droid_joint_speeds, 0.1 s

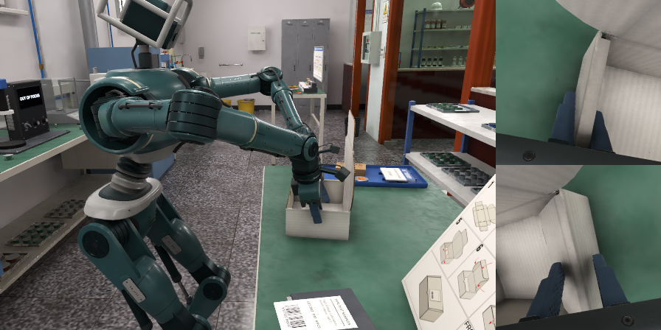R joints 100 39 -116 97 -83 46 -122, 515 -117 71, 20 33 -92, -1 -94 -34, 34. L joints 99 25 -125 95 68 -52 82, 541 116 22, 40 -1 -91, 0 -100 0, 9. Torso joints 358. Base. Camera 508 -1020 478, -18 94 -30, 98 18 -2

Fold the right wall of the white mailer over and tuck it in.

[0.12, -0.40, -0.32, 0.11, -0.95, 0.13, 1.00, 0.73, 0.00, 0.01, 0.00, 0.01, -0.01, 0.00, 0.01, 1.00, 0.000, 0.000, 0.000, 0.00]
